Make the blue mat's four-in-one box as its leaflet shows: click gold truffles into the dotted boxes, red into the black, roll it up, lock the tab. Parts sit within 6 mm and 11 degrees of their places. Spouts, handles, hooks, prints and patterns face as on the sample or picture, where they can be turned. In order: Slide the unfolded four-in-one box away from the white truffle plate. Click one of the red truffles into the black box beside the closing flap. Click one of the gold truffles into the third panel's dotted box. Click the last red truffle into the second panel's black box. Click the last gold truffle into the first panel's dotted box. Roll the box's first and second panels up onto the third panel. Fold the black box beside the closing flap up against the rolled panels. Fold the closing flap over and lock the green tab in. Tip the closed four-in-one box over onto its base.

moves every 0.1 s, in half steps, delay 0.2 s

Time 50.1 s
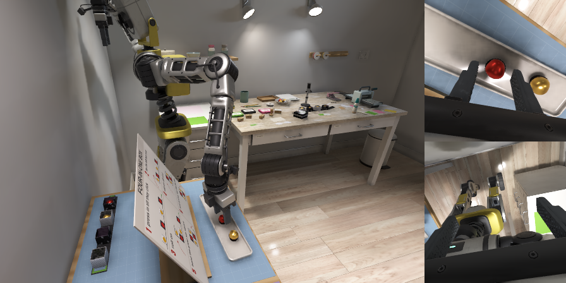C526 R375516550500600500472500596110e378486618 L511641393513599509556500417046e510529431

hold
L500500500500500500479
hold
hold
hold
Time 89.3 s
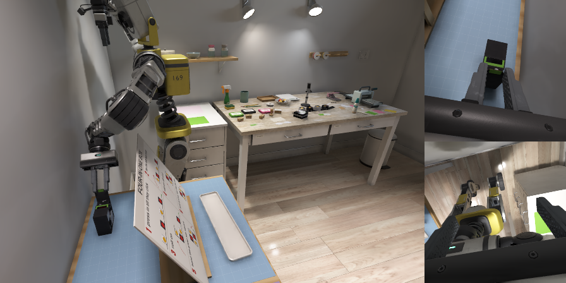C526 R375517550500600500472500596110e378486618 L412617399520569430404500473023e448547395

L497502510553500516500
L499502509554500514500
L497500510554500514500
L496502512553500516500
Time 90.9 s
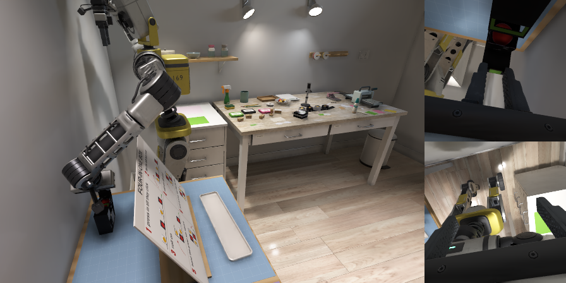C526 R375516550500600500472500596110e378486618 L410619406481570569404500473023e470535398

hold
L500500500
hold
L501498491
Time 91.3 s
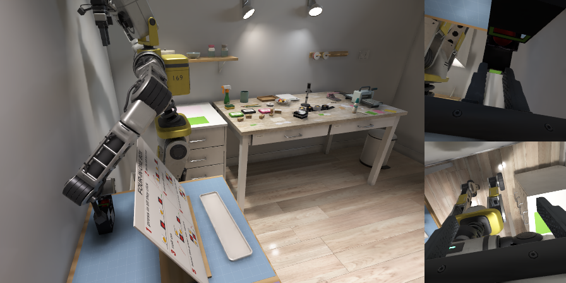C526 R375516550500600500472500596110e378486618 L410619406478559578404500473023e464539396

L506496477
L509496467
L510498465
L508500471
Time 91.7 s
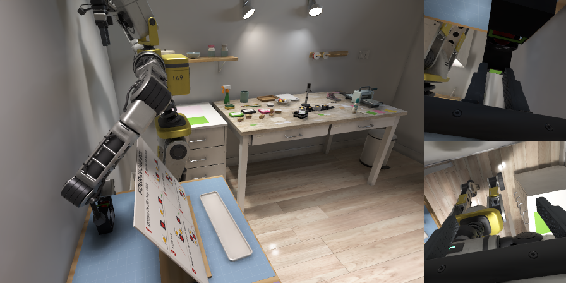C526 R375516550500600500472500596110e378486618 L411619403478559578404500473023e464539396

hold
hold
hold
hold
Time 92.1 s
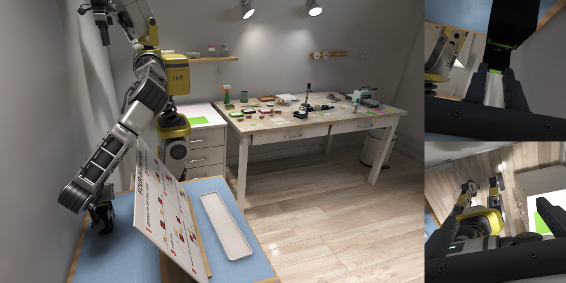C526 R375516550500600500472500596110e378486618 L412618398478559578404500473023e462540396

L500500500500500500510
L500500500500500500506
hold
hold
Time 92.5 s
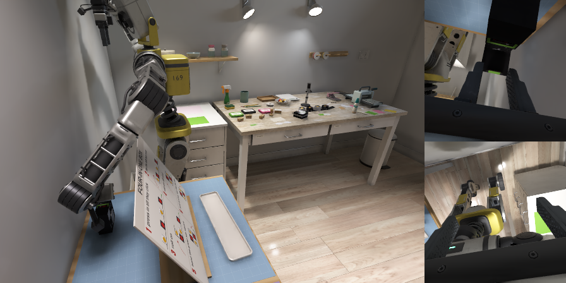C526 R375516550500600500472500596110e378486618 L412619398478559578404500473030e462540396

L499496502
L496480512
L493466524
L492482531496500499500
L492510529492500497500
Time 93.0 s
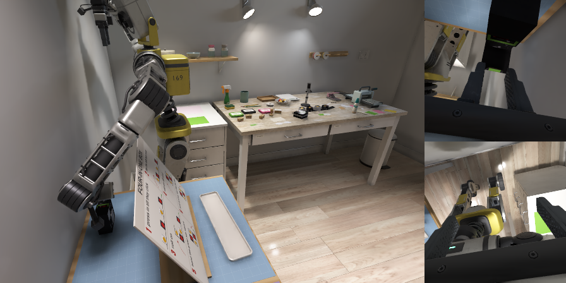C526 R375516550500600500472500596110e378486618 L412617399478559578404500473029e463539396

L500524500486500495500
L508524471483500496500
L508516471488500496500
hold
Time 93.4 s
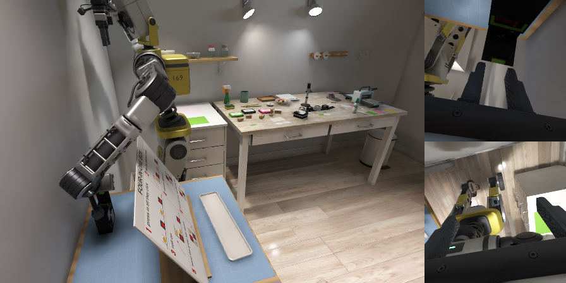C526 R375517550500600500472500596110e378486618 L411617403480564574404500473029e467537397

hold
hold
L504508491490500497500
L508518481479502495500
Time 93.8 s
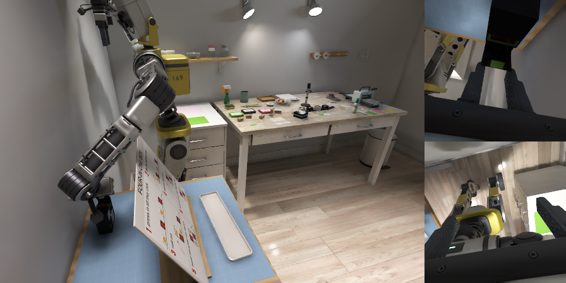C526 R375516550500600500472500596110e378486618 L412619400481568571404501473029e466537397

L507520483475502494500
L503520490476500495500
L501518496477500494500
L501516498480500493500
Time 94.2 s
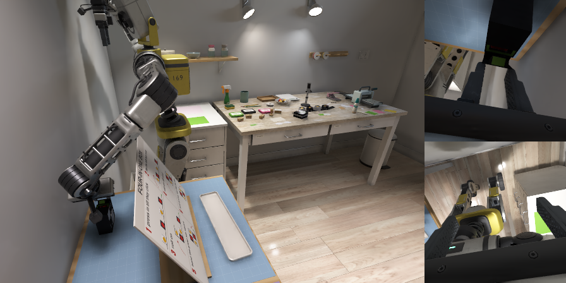C526 R375516550500600500472500596110e378486618 L413622397483576562403500474029e468536397

L501512498488500496500
L501510498
hold
hold
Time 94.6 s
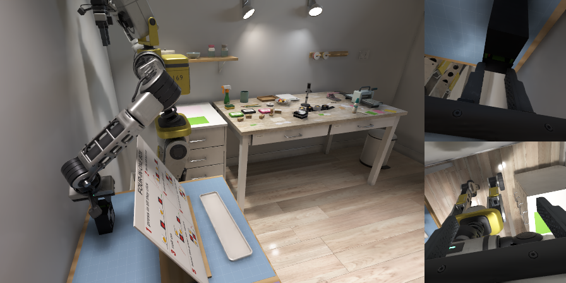C526 R375516550500600500472500596110e378486618 L413625397486585551403500474029e470535398

L502498501
L502492501
L500490500
hold
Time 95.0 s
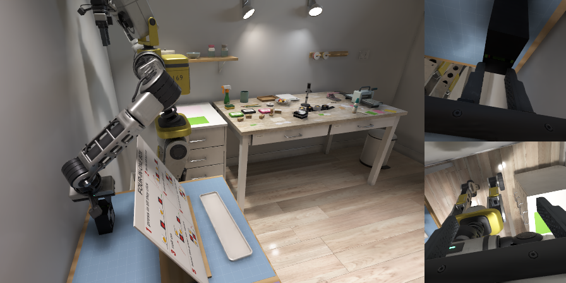C526 R375517550500600500472500596110e378486618 L413625397486585551403500474029e470535398

hold
hold
L500500500500500500523
hold
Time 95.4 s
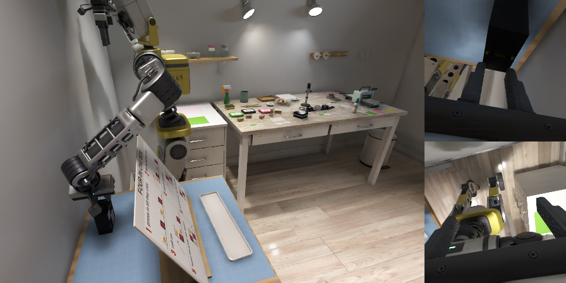C526 R375516550500600500472500596110e378486618 L413624397486585551403500474029e471534398

hold
hold
L502504497
L503510492
L503518485
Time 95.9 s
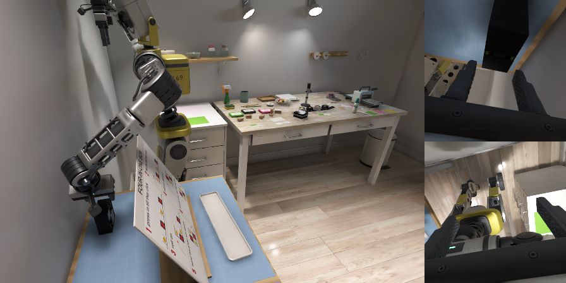C526 R375516550500600500472500596110e378486618 L413624397486585551403500474052e471534398

L505528476
L507530476
L506524482
L503514490
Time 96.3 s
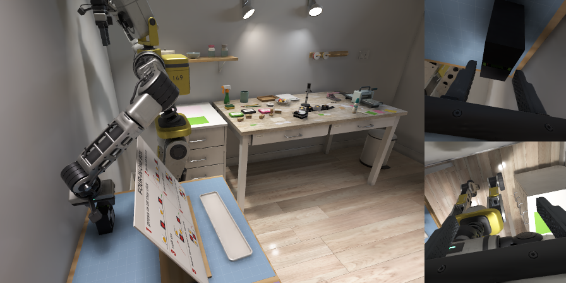C526 R375516550500600500472500596110e378486618 L414627393487585551403500474052e468536397

L501506496
hold
hold
L500500500500500500486
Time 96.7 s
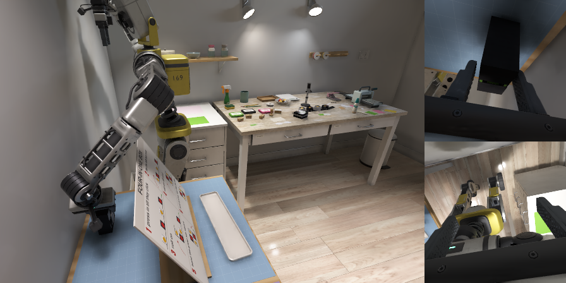C526 R375516550500600500472500596110e378486618 L415631391486585551403500474052e465538397

hold
hold
hold
L500500500497500500500
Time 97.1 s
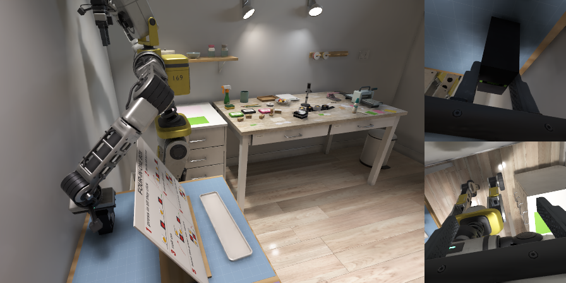C526 R375516550500600500472500596110e378486618 L415631391486585551403500474040e465538397

L500496507488500496500
L498494513477500494500
L495490521465500490500
L494490525455500487500
L492490529450500487500
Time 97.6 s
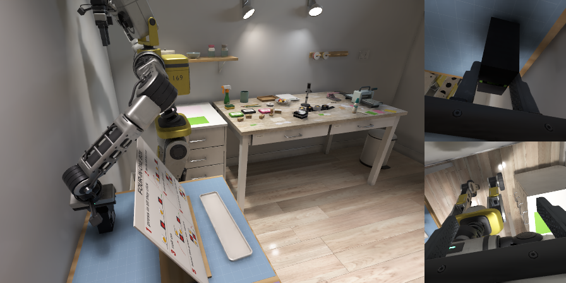C526 R375516550500600500472500596110e378486618 L415630392489589544403500474040e469536397

L491494530450500487500
L491498530450500487500
L491500530450500487500
L492504529450500487500
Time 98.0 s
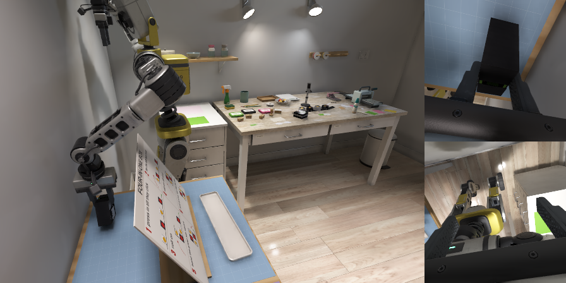C526 R375516550500600500472500596110e378486618 L413628398498599511403501474040e473532399

L490508527450500487500
L491512526450498487500
L491516526450498487500
L493518524450500487500e398574501
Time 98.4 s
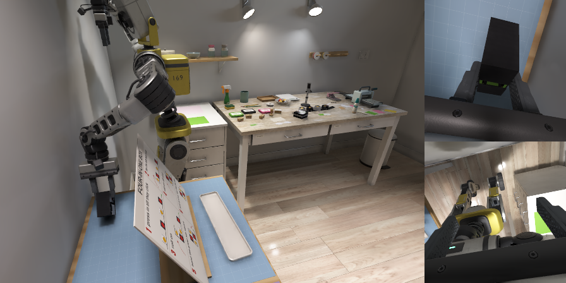C526 R376516550500600500472500596110e378486618 L411628405507596474403501474040e464538396

L494520525450500487500e393576512
L494520523450500487500e395580526
L495522521452500485500e404580537
L496518517461500489500e423562539
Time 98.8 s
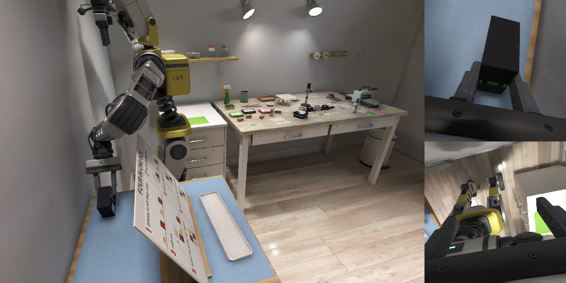C526 R375516550500600500472500596110e378486618 L409631410516580442403500474040e444553396

L498514513471500492500e426526531
L498506506485500497500e447500516
hold
hold
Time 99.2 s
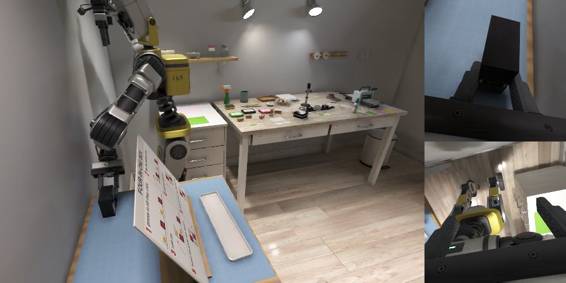C526 R375516550500600500472500596110e378486618 L409635414521558421403500474040e426565404

L501500498501500498500
hold
L500500500
L500500500500500500524
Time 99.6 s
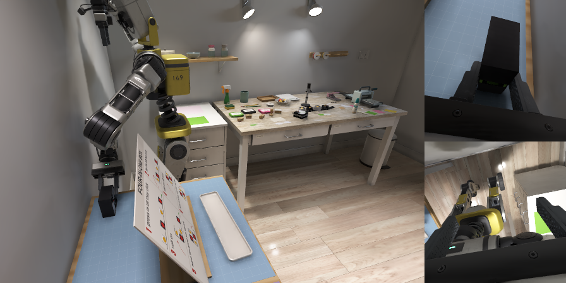C526 R376516550500600500472500596110e378486618 L408635414522556420403500474040e423565404

hold
hold
hold
L500498503
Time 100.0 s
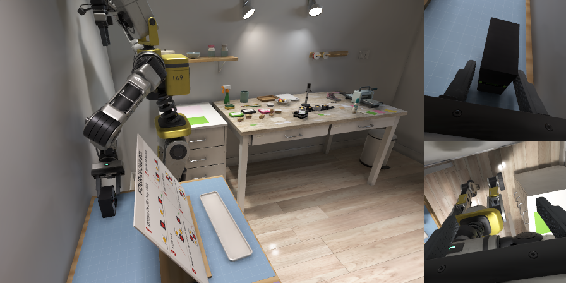C526 R375516550500600500472500596110e378486618 L408635414522556420403500474064e423565404

L496490512e480490503
L493476524502500501500e458476507
L487452540506500502500e445454505
L487432550515500503500e453440501
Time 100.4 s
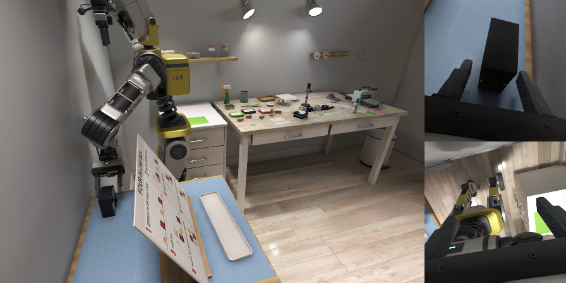C526 R376516550500600500472500596110e378486618 L408634416521556420403500474064e421564405

L489420546527498507500e494430481
L493422534537498510500
L495440521535500510500
L496462512524500507500
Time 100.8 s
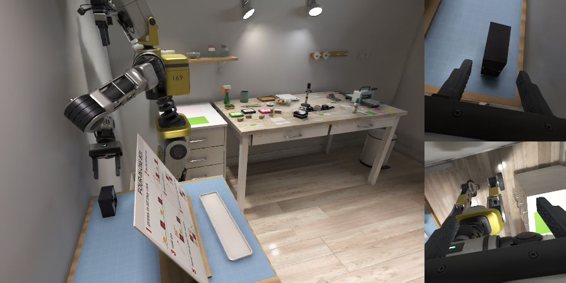C526 R375516550500600500471500596110e378486618 L405619426519568429403500474064e414552404

L498482506
L499494502503500500500
hold
hold
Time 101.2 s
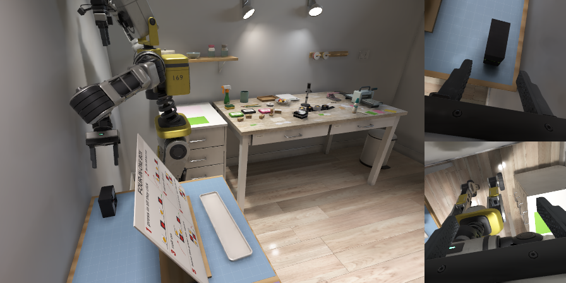C526 R375517550500600500472500596110e378486618 L405612428516579440403500474064e423544398

hold
hold
hold
hold
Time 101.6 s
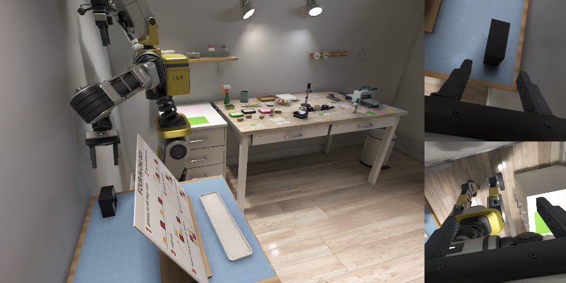C526 R375516550500600500472500596110e378486618 L405612428516579440403500474064e423544398

hold
hold
hold
hold
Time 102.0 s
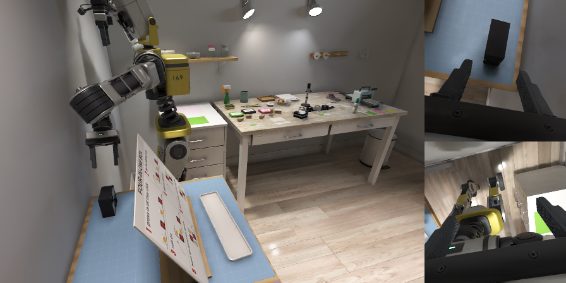C526 R375516550500600500472500596110e378486618 L405612428516579440403500474064e423544398

done
